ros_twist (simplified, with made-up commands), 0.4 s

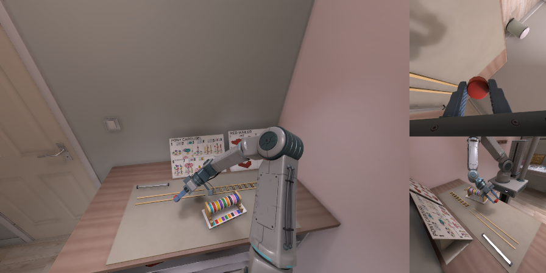R 463 186 140, -18 79 -59, -77 26 59, 32. Base. Camera 13 133 740, 85 -16 -50, -18 -98 0

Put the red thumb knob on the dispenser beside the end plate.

twist: {linear: {x: 0.006, y: -0.232, z: 0.054}, angular: {x: 0.66, y: 0.52, z: -0.15}}
gripper: {position: 0.027}
cmd_vel: {linear: {x: 0.000, y: 0.000}, angular: {z: 0.000}}
